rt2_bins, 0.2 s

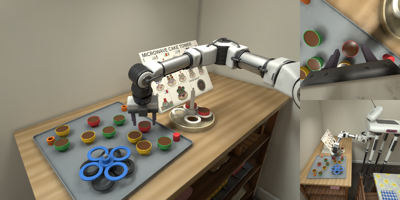R 705 221 49, 20 -16 -97, -64 -77 0, 66. Base. Camera 179 615 482, 69 -56 -46, -65 -76 -4

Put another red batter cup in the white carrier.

0 128 128 122 128 128 128 146 128 128 128
